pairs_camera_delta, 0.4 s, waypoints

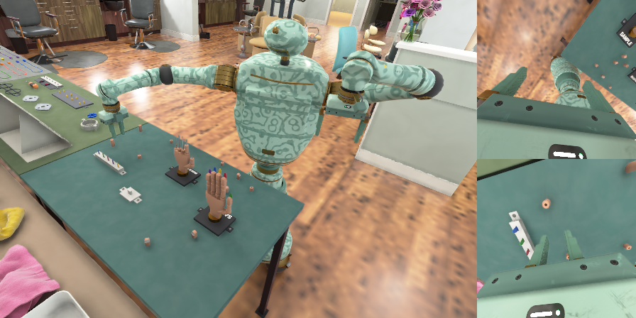R -556 -117 1231, -5 81 58, 60 -44 67, 32. L 313 -77 847, -7 81 58, -97 -20 16, 110. Base. Camera 749, 7 -81 -58

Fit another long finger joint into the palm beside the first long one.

R: position x=-51 y=+2 z=+34 rotation rx=+0.2 ry=-0.5 rz=+0.7 | L: position x=+0 y=+0 z=+0 | base forward=+0 left=+0 turn_left=+0.0
